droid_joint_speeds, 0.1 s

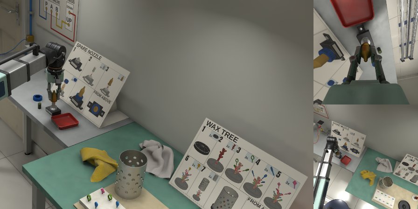R joints -21 94 92 92 0 -94 -48, 649 232 90, 0 0 -100, -94 35 0, 24. Torso joints 599. Camera -167 -1031 922, 69 55 -47, 68 -71 17

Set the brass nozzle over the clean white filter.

[0.01, -0.11, 0.002, 0.002, 0.00, 0.10, -0.01, 0.87, 0.000]
